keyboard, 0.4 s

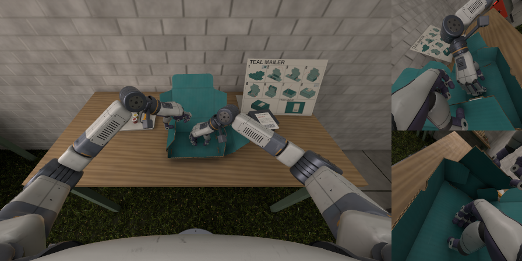R 21 569 397, 1 100 1, -99 0 12, 29, tips 14 23 124, 21 67 125, 4 68 125, -12 70 121, -28 72 109. L -72 452 412, 14 98 12, -92 17 -35, 29, tips 17 -17 107, 16 -77 107, 6 -44 74, -10 -40 66, -21 -39 59. Base. Head 0 50. Camera 1366, 0 76 65, 100 0 0

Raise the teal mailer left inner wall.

R> x15 thumb 0 -4 1 index 0 2 0 middle 0 1 0 L> a9 r1
